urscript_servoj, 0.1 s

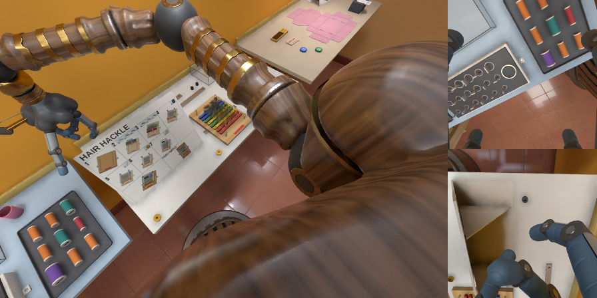R joints 0 95 -93 79 96 -88 107, 650 196 255, -1 -1 -100, 87 -49 -1, 103, tips 0 -148 155, 27 0 179, 0 -26 114, -27 0 179. L joints 104 91 -76 119 97 -101 135, 413 622 336, 0 0 -100, 50 -87 0, 195, tips 0 110 179, 110 0 179, 0 -110 179, -110 0 179. Torso joints 341. Base. Camera 89 -31 767, 40 -27 -88, -56 -83 0
servoj([0.0076, 1.6560, -1.6295, 1.3792, 1.6758, -1.5340, 1.8733]) # right
rq_move(121) # right
set_thumb([0.000, -0.148, 0.155]) # right
set_index([0.027, 0.000, 0.179]) # right
set_middle([0.000, -0.026, 0.114]) # right
set_ring([-0.027, 0.000, 0.179]) # right
servoj([1.8219, 1.5852, -1.3339, 2.0724, 1.6974, -1.7673, 2.3583]) # left
rq_move(0) # left
set_thumb([0.000, 0.110, 0.179]) # left
set_index([0.110, 0.000, 0.179]) # left
set_middle([0.000, -0.110, 0.179]) # left
set_ring([-0.110, 0.000, 0.179]) # left
set_torso([0.341])
set_base([0.000, 0.000, 0.0000])

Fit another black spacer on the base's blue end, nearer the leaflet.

servoj([-0.0173, 1.6014, -1.6622, 1.3658, 1.6197, -1.4783, 1.9065]) # right
set_thumb([0.000, -0.150, 0.152]) # right
set_middle([0.000, -0.026, 0.113]) # right
servoj([1.8208, 1.5865, -1.3318, 2.0736, 1.6999, -1.7680, 2.3608]) # left
set_base([0.000, 0.000, -0.0001])
